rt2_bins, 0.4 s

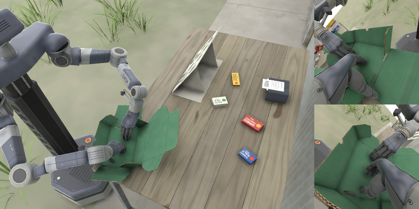R 515 -55 848, 2 -3 -100, -16 99 -3, 43, tips 15 18 124, 21 75 125, 4 76 125, -12 76 121, -27 78 110. L 500 120 842, 3 4 -100, 19 98 4, 96, tips 15 12 123, 21 -106 124, 4 -107 125, -13 -107 121, -28 -105 102. Base. Camera 1052 -436 1922, -35 54 -76, 89 45 -9

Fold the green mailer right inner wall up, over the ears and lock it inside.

0 127 129 127 128 128 128 141 128 128 128 128 128 128 128 128 128 128 128 128 128 128 128 124 130 130 128 134 138 0 128 128 128 128 128 128 128 128 128 128 128 128 128 128 128 128 128 128
